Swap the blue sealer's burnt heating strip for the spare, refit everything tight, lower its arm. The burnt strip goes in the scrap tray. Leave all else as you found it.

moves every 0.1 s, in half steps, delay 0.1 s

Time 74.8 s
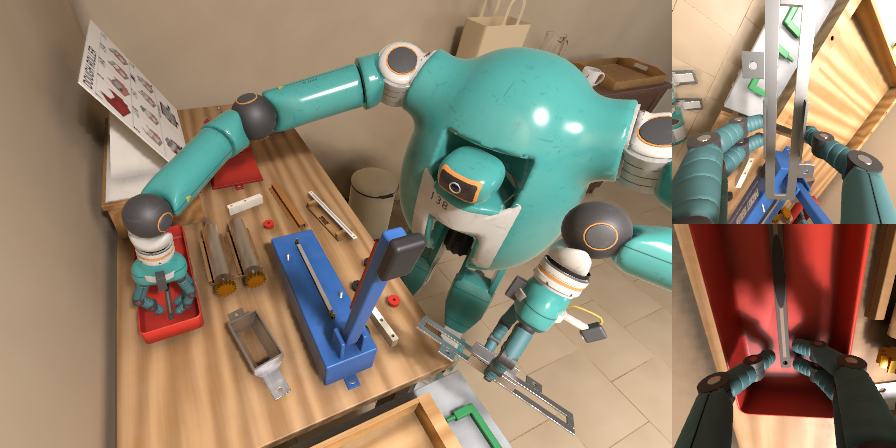C542 R426659358492600495591509541018t500482645i512517647m488517646e462588427 L567625317471592472447460425038t500528645i512473646m488473647e652572301

R500498500
R500482500
R500462500i500501500
R501454502m500501500
R501452502500498500500t500499500
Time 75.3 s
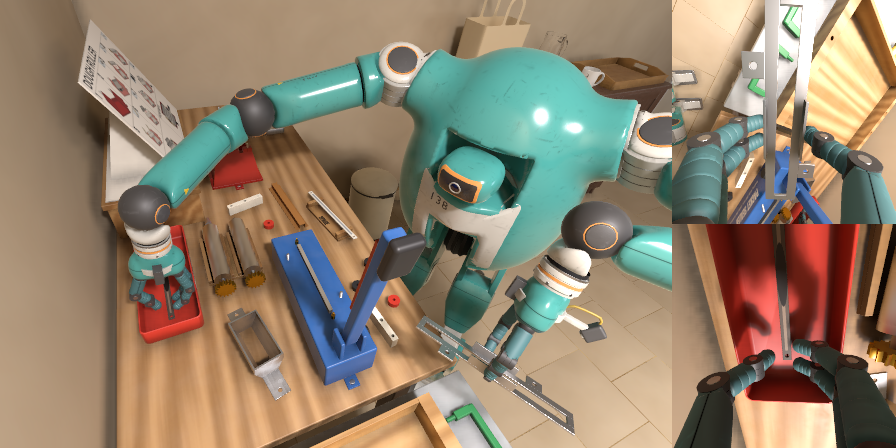C542 R426653358492600495591509541019t500482645i512518647m488517646e462586428 L567625317471591472447460425038t500528645i512473646m488473647e652572301

R501434502497492503500
R508414503494486505500
R525412513492482507500
R545420522492482507500
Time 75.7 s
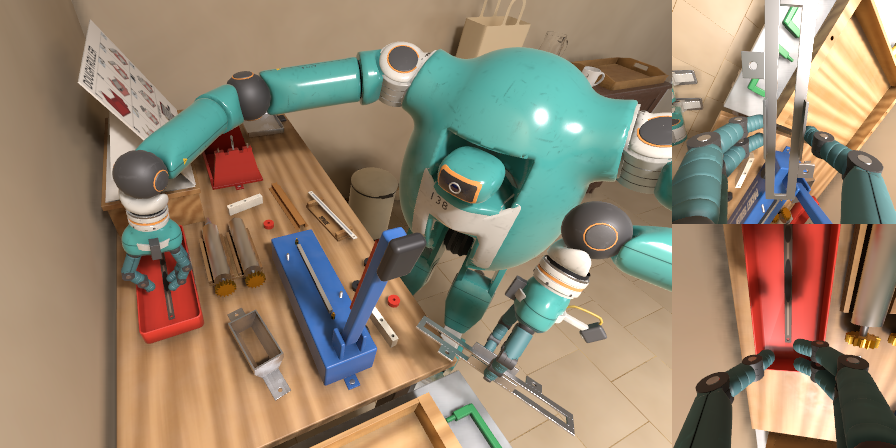C542 R428635359489599490586515548020t500481645i512518647m488518646e459578436 L567625317471591472447460425038t500528645i512473646m488473647e652572301

R569446530494482508500
R585472537494482508500
R594494540494480508500
R596502541494480508500
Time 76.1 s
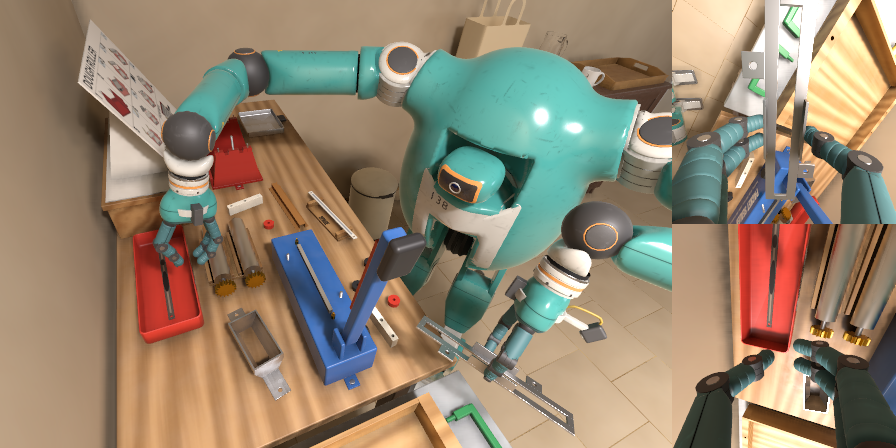C542 R445627366484597483577524559020t500481645i512518647m488518646e457572451 L567625317471592472447460425038t500528645i512473646m488473647e652572301

R596506541494482508500
R596506541494482508500
R595506539497482508500
R591506537497482508500
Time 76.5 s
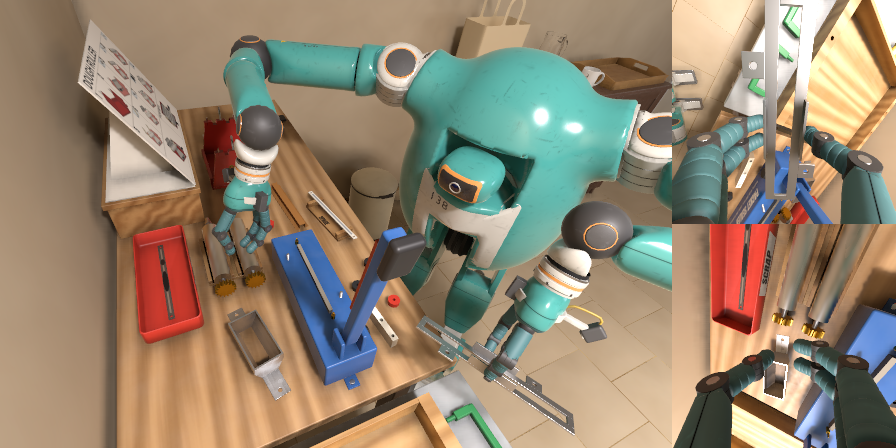C542 R464628374480595477568531567020t500481645i512518647m488518646e458570459 L567625317471592472447460425038t500528645i512473646m488473647e652572301

R573506532497486508500
R551504522497490505500
R526504512
R508502503
